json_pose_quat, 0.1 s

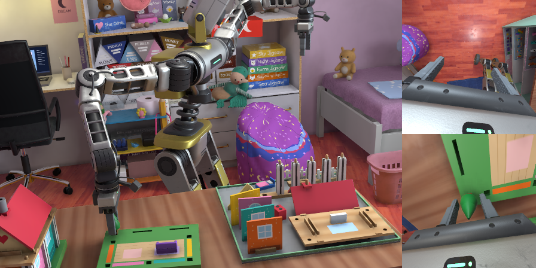R 7 -641 851, 0 0 -100, 41 -91 0, 49. L 363 420 1151, 0 0 -100, 0 -100 0, 110. Base. Camera 751 -1679 1608, -37 86 -36, 93 37 -6
{"right": {"position": [0.007, -0.641, 0.851], "rotation": [0.001, -0.978, -0.209, 0.001], "gripper": 0.049}, "left": {"position": [0.363, 0.420, 1.151], "rotation": [0.000, -1.000, 0.000, 0.000], "gripper": 0.110}, "base": [0.000, 0.000, 0.000]}

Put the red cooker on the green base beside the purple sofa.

{"right": {"position": [0.007, -0.641, 0.877]}}
